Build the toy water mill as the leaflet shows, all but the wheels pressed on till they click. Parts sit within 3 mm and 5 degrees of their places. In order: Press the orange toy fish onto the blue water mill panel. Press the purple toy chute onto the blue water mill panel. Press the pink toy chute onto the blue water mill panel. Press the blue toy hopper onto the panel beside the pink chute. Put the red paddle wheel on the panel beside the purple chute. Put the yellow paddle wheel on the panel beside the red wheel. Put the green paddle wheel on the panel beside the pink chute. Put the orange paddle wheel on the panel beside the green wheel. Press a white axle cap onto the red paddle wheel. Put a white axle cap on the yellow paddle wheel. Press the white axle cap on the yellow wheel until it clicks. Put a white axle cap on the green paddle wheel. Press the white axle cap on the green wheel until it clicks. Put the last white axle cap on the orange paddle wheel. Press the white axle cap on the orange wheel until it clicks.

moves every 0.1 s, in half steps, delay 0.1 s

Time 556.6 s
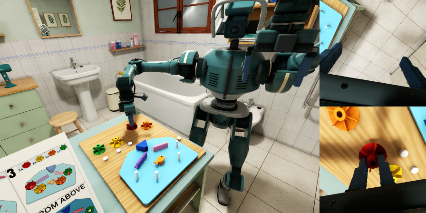C528 R458609407500600500533500406021e460555484 L573537348499600499590500457110e646496363

R523472392500504500500
R524482386500504500500
R526492384500506502500
R526496384498506502500
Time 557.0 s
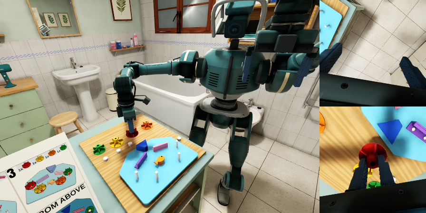C528 R463604384501600501530500405021e457554461 L573537348499600499590500457110e646496362

R524498386498506502500
R522498386
R524500386498504502500
R523502392498504502500
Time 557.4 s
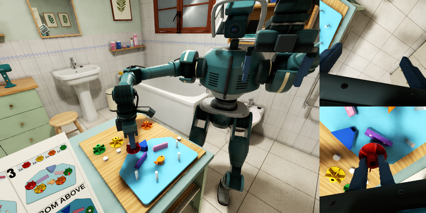C528 R468603359500600501526501404021e462554436 L573537348499600499590500457110e646496362

R517508407
R513514427498502500500
R506520456
R502524482
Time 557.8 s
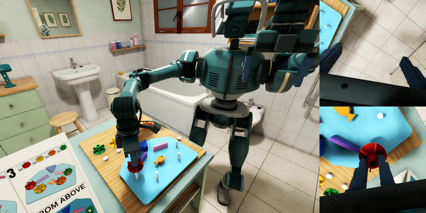C528 R473606340501600500524500403021e473554416 L573537348499600499590500457110e646496362

R498516496
hold
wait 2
R500502500
R500504502
